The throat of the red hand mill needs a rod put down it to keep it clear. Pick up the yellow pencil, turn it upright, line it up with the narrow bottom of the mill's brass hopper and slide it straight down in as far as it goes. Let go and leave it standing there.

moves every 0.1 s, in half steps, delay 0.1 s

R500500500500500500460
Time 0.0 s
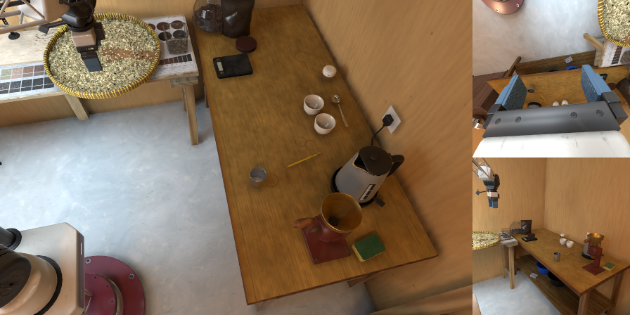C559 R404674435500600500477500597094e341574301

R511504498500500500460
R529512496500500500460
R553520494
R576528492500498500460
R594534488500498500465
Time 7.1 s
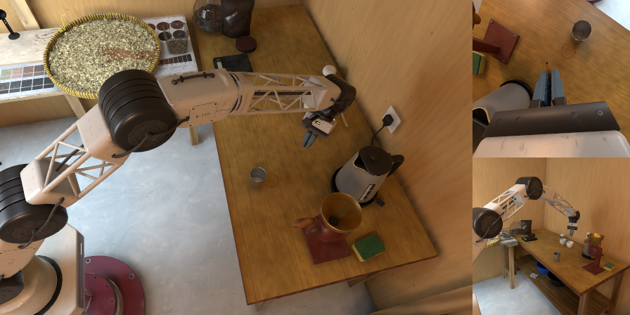C559 R570729400469583454417500556006e455635356

R511394440461454520500
R511394440460454515500
R513394441457454512500
R515394444457454507500
R514396445457456506500
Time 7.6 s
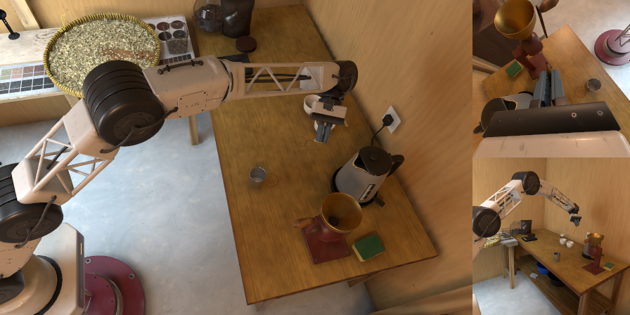C559 R573701384485556419402500518006e449628355

R514406450463460503500
R513424458468466501500
R510444467475474497500
R506464477484484498500
R503484486492492499500
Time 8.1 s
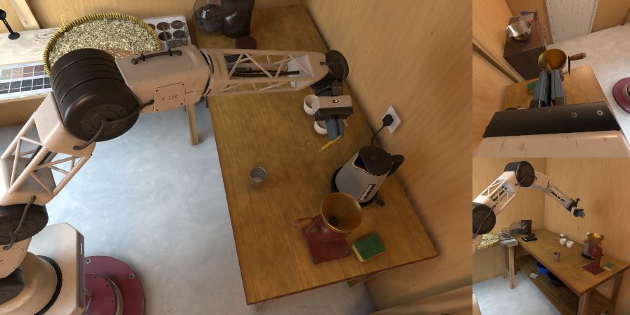C559 R576680373512530405401500487006e439617350

R501496496
hold
hold
R502486488494494500500
R506472472488486498500
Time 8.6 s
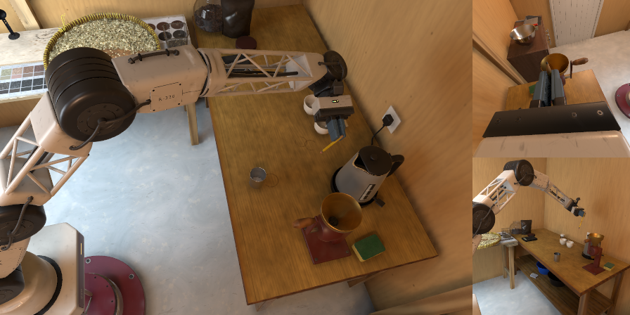C559 R576679372514528405401500485006e438616349

R510460455481476495500
R511456440473470492500
R512456428471466491500
R513466419476468491500
R513480418484476492500
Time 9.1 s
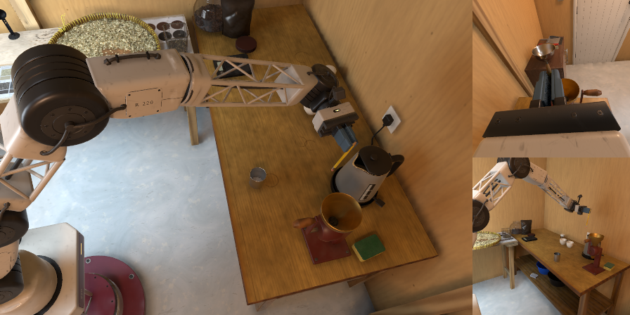C559 R580668354541505409409500459006e428606338

R510496421491484497500
R509514424496490499500
R507532434
R505554457
R502564477
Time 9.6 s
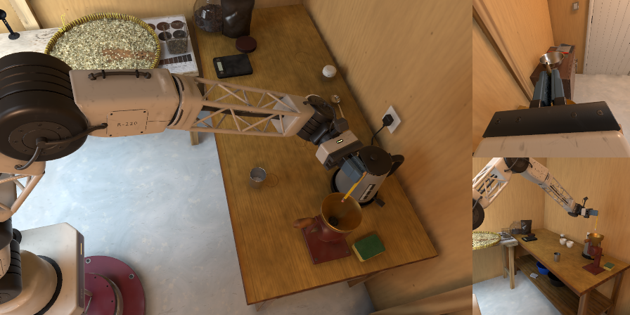C559 R582672337549500413413500451006e426603331

R501570492
R501570498
R499566502498500499500e529516513
R499558504496500499500
R495548509492500497500
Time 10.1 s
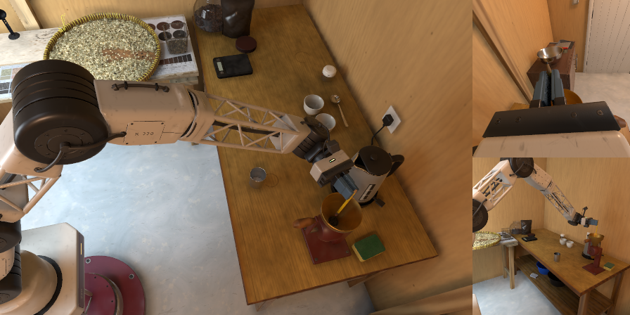C559 R582690335549499413413500451006e433607332

R491534512489500494500
R493524514489500494500
R494518511491502495500
R496508505
R499504502498500499500
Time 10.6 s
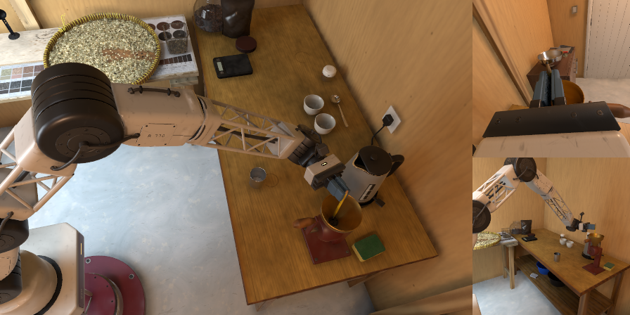C559 R580697338548490413412500452006e437612335

hold
hold
R501504498502500501530
hold
hold
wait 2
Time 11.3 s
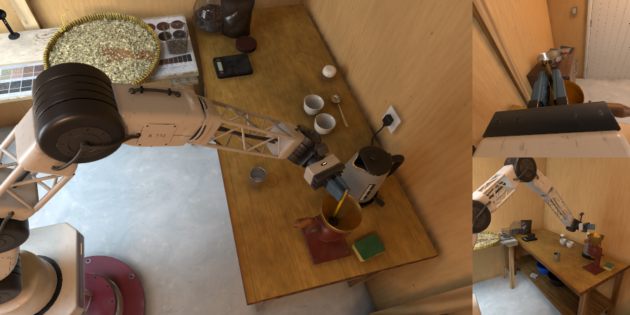C559 R580698338548490413412500452025e438612335

hold
hold
R497500503
R495500509
R493500514
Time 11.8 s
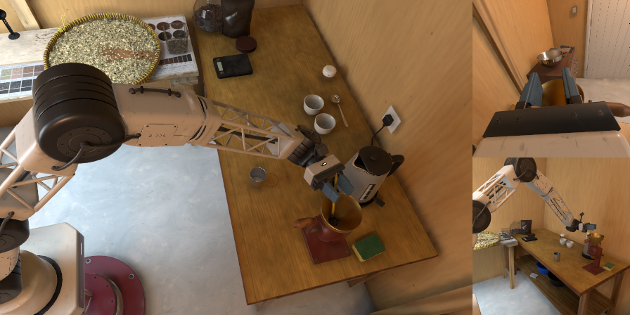C559 R580697339548490413412500452036e437612336

R491498518
R487500523
R485498529
R478490543
R468482558
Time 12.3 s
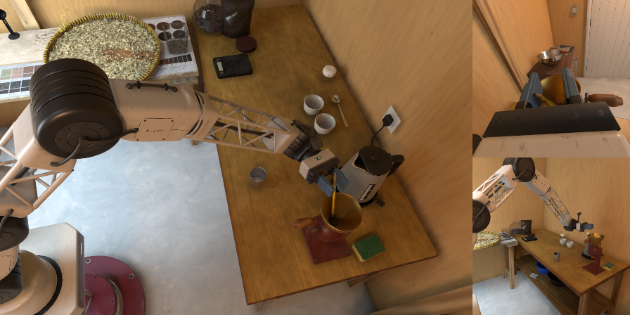C559 R577697345548490413412500452036e435611339

R457476576
R454472585
R455470581
R461474571
R473482550
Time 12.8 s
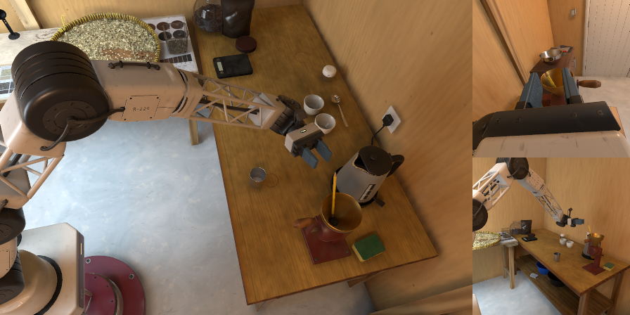C559 R566691364548490413412500452036e428609345

R485490529
R494496511
hold
R500502500
hold
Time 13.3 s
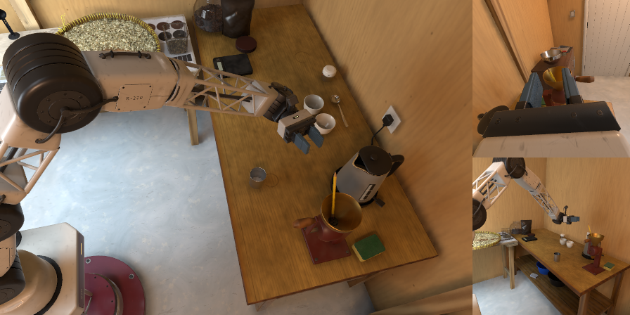C559 R562688371548490413412500452036e426608348

R500500500
hold
hold
hold
hold
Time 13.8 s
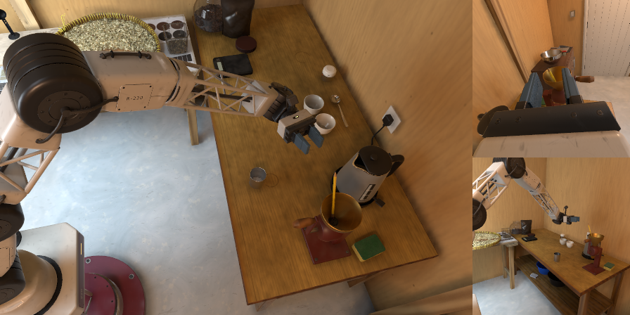C559 R562688371548490413412500452036e426608348

hold
hold
hold
hold
hold
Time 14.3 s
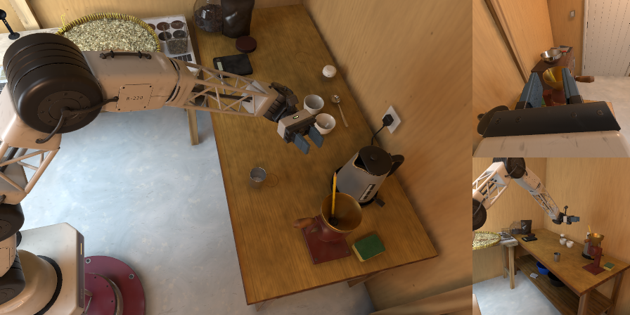C559 R562688371548490413412500452036e426608348

done
